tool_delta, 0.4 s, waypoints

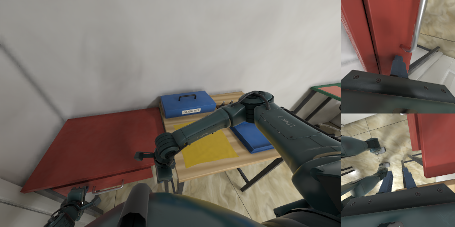R -46 507 196, -16 99 -4, -21 0 98, 30. L -416 649 185, -31 65 69, -3 72 -69, 0. Base. Camera 1380, 0 65 76, 100 0 0

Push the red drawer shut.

R500501500500500500500 L496479527506499499500
